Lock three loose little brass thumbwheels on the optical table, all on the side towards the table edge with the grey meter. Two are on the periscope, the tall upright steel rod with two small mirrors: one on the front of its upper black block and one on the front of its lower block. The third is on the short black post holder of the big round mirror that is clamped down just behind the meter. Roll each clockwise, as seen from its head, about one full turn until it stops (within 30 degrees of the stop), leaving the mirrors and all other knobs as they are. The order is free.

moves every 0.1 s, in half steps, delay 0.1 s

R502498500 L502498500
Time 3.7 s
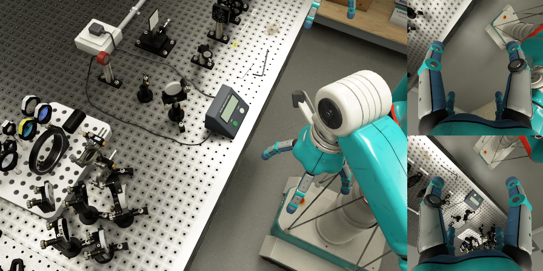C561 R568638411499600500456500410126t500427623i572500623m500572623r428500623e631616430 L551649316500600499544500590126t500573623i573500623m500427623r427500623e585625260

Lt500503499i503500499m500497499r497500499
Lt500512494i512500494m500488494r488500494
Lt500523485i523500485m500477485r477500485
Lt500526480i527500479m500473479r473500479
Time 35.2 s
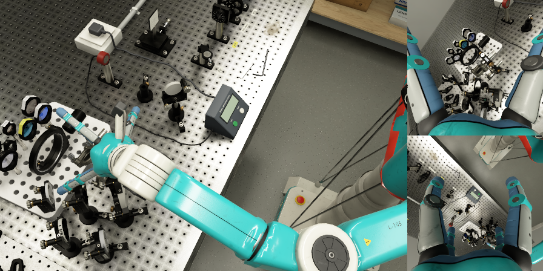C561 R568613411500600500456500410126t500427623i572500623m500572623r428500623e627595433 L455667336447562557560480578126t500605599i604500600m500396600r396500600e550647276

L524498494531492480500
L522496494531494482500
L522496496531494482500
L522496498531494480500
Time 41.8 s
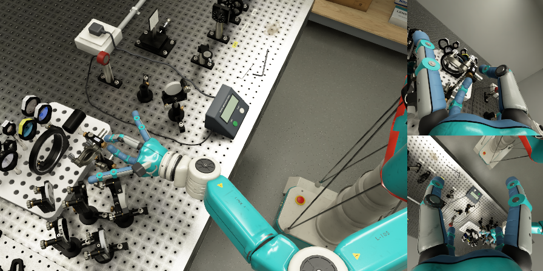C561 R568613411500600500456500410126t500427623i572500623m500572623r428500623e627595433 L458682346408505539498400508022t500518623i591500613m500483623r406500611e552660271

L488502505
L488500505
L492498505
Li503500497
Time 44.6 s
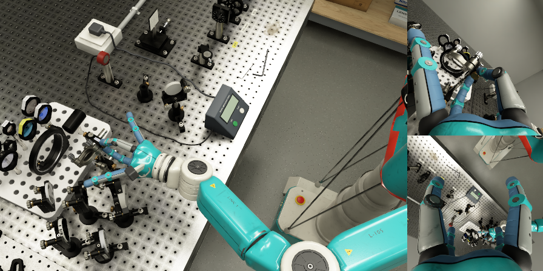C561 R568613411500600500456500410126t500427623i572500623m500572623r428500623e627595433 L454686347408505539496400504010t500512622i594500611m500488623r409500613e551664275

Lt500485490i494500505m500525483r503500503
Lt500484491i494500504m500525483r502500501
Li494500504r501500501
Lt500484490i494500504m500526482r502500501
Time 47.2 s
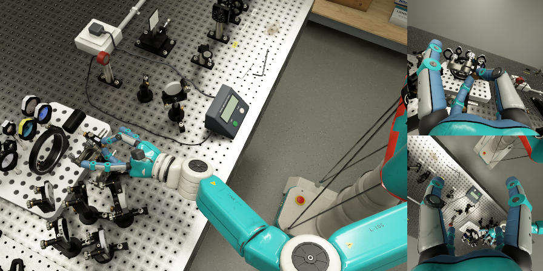C561 R568613410500600500456500410126t500427623i572500623m500572623r428500623e627595433 L454686347408505538513411543009t500511622i575500622m500489623r424500621e550660276

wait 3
L507498511
hold
L509498513
L509498515
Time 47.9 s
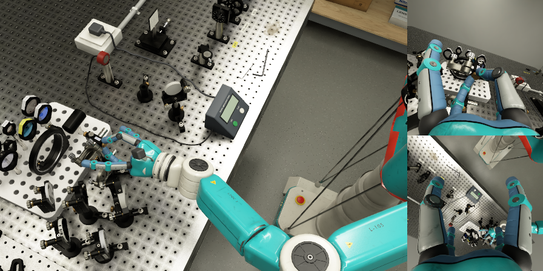C561 R568613410500600500456500410126t500427623i572500623m500572623r428500623e627595433 L454686348408505538513411543009t500511622i575500622m500489623r424500621e549659276

hold
hold
hold
L506496506t500488493m500521487
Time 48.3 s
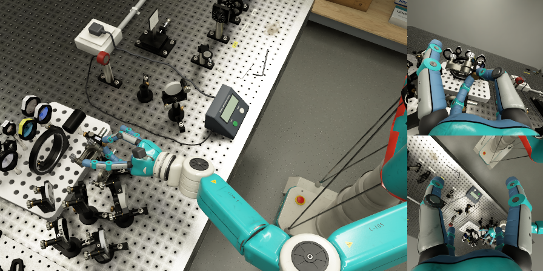C561 R568613410500600500456500410126t500427623i572500623m500572623r428500623e627595433 L454686348408505538513411543009t500511622i575500622m500489623r424500621e549659276

L502496502t500496498m500508496
Lt500501500m500499500
L504496500t500502500m500498500
L512496497502500498500t500503500m500497500
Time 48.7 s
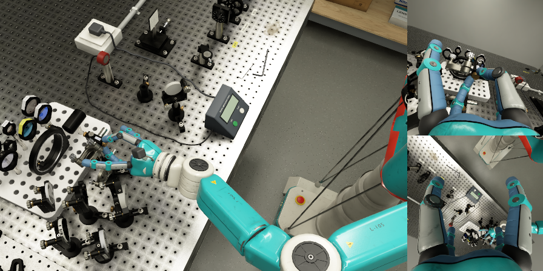C561 R568613411500600500456500410126t500427623i572500623m500572623r428500623e627595433 L455686348408505539513411543014t500513622i575500622m500486623r424500621e550659276

L525496492504498498500t500504500m500497500
L539494487508498499500t500506500i510500495m500493499r491500495
L549494483512500497500t500506501i512500494m500494500r486500492
L557494486514500495500i512500493
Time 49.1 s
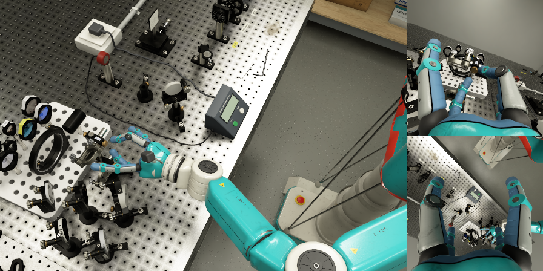C561 R568613411500600500456500410126t500427623i572500623m500572623r428500623e627595433 L462686346408505539511408538024t500519623i583500619m500481623r418500618e552658270

L561494490512500495500i509500494r487500492e518482465
L553494494510500495500t500501500i505500496r491500494
L540494497508500497500i505500496r494500495
L522496500
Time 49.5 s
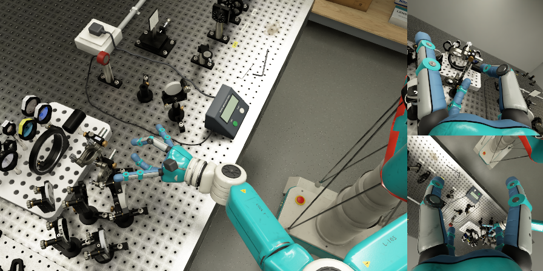C561 R568613411500600500456500410126t500427623i572500623m500572623r428500623e627595433 L473685344408505539508405531028t500521623i589500614m500479623r405500609e555656264

L506496498502500500500r499500499
Li503500497r498500498
Li503500497r498500498
L502498500t500501500i506500495m500499500r497500497
Lt500508503i503500498m500492503r500500499
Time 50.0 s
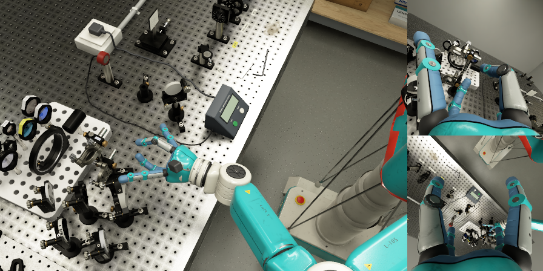C561 R568613411500600500456500410126t500427623i572500623m500572623r428500623e627595433 L473685344408505539507405530028t500521623i590500614m500479623r407500612e556656264

Lt500524505i495500503m500476505r507500505
Lt500538503i485500509m500459503r515500509
Lt500542497i482500510m500457497r517500509
Lm500469495r511500505
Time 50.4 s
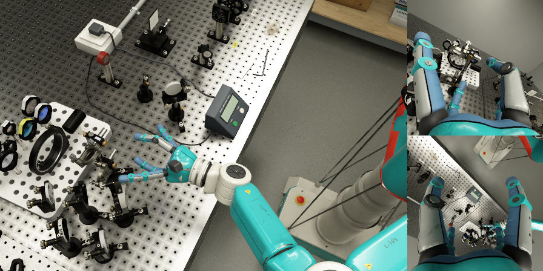C561 R568613411500600500456500410126t500427623i572500623m500572623r428500623e627595433 L473685344408505539507405530086t500550628i583500618m500451628r419500620e556656264

Lt500515496i492500504r505500501
Lr500500499
Lr497500498
Lr496500497
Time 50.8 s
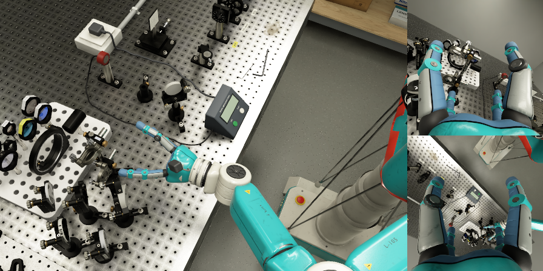C561 R568613411500600500456500410126t500427623i572500623m500572623r428500623e627595433 L473685344408505539507405530126t500572623i573500623m500428624r431500626e556656264

L504500500500498500500t500492500i493500500m500506500r503500497
L506506502500496498500t500488500i488500500m500511500r508500497
L508512505502494498500t500489500m500511500
L509518509502490498500t500492499i490500499m500510499r504500497
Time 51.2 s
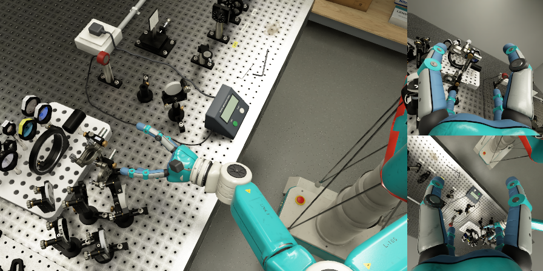C561 R568613411500600500456500410126t500427623i572500623m500572623r428500623e627595433 L474687345407506537506405530113t500563624i564500624m500436624r438500625e555657265

L511524511502490498500t500494500i490500500m500510500r508500499
L511528511502490498500t500495500i489500500m500511500r510500500
L509528509502490498500t500494500i488500500m500511500r511500500
L507528509502490498500t500493500i489500500m500511500r511500500
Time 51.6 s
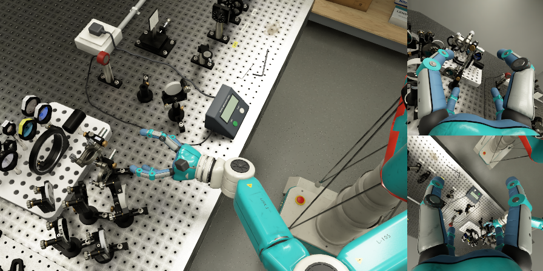C561 R568613411500600500456500410126t500427623i572500623m500572623r428500623e627595433 L476693347405507529502404529091t500554623i550500623m500450624r449500624e553661269

L505528508502492498500t500493500i489500500m500511500r511500500
L505530508502494498500t500493500i488500500m500512500r511500500
L504530506502494498500t500492500i488500500m500512500r512500500
L500530504500494498500t500492500i488500500m500512500r512500500
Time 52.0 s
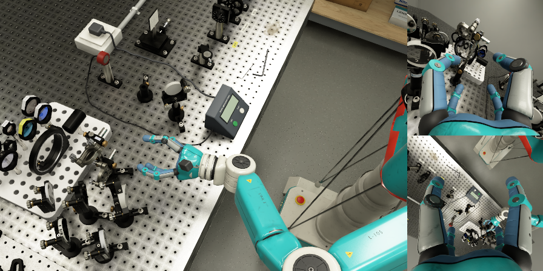C561 R568613411500600500456500410126t500427623i572500623m500572623r428500623e627595433 L477700349403508525499404527072t500547623i539500624m500461624r460500624e552667273

L498530504500496500500t500489500i487500500m500513500r513500500
L494528504502496500500t500488500i487500500m500513500r513500500
L490528499t500488500i488500500m500512500r513500500
L486526497t500487499i494500499m500507499r506500499
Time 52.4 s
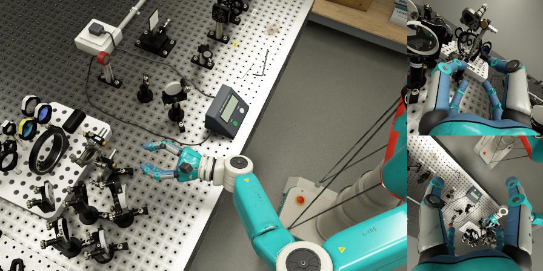C561 R568613411500600500456500410126t500427623i572500623m500572623r428500623e627595433 L475707349403508521498404526044t500534623i524500624m500475624r474500624e551672276

L480522495502500500500t500487499i495500499m500505499r506500499
L476516494504500498500t500498499i495500498m500505498r505500498
L474512494504502498500t500497498i489500496m500511496r512500496
L470508492506502500500t500496500i499500500m500501500r501500500
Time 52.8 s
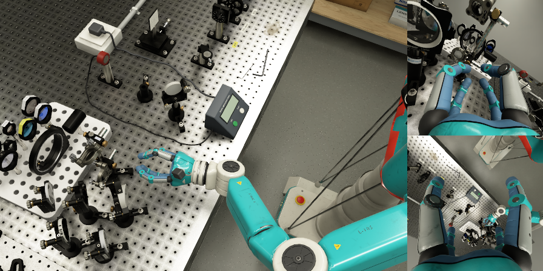C561 R568613411500600500456500410126t500427623i572500623m500572623r428500623e627595433 L471712348403509522497403525027t500523622i517500622m500483622r482500622e551674278

L470504492508502501500t500497501m500498501
L470498494508504499500t500498501r496500502
L472496496510504499500i499500500m500501500r502500500
L476494496510504501500t500494497i490500496m500510496r510500496
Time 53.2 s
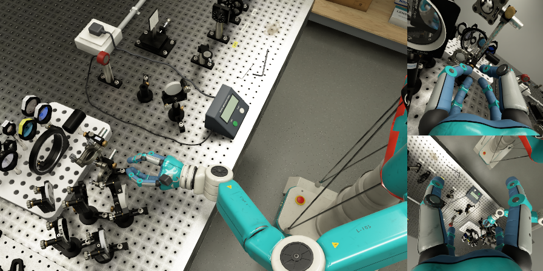C561 R568613411500600500456500410126t500427623i572500623m500572623r428500623e627595433 L464713347403508524497402519023t500520623i517500622m500483623r483500623e551676280

L482494497510504501500t500499500i499500500m500501500r501500500
L486494497510504501500t500500501i504500501m500496501r497500501
L490496499508504499500
L494496500t500500501
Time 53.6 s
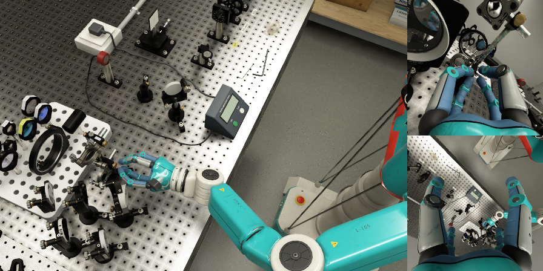C561 R568613411500600500456500410126t500427623i572500623m500572623r428500623e627595433 L460713347404506528497401512020t500518623i515500622m500485622r485500622e551677280

L496494500504502500500i502500501m500498501r498500501
hold
hold
L494494504
